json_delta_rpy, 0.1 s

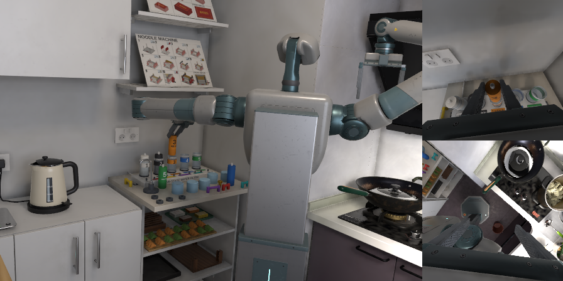R 176 -329 569, 0 0 -100, -13 -99 0, 128. L 617 636 247, 42 54 -73, 79 -62 0, 42. Base. Camera -1409 -33 651, 96 21 -19, 23 -97 6

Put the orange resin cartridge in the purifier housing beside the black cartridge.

{"left": {"position": {"x": 0.3, "y": -0.9, "z": -2.2}, "grip": 0.21}}
